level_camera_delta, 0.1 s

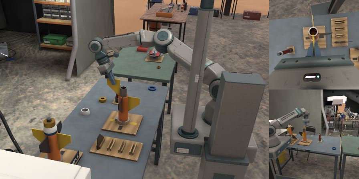R -98 658 1324, 41 91 -10, -23 -1 -97, 3. Base. Camera 1685, 1 47 88, 100 -3 0

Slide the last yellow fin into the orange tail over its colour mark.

R501502503500500500497 B500500500
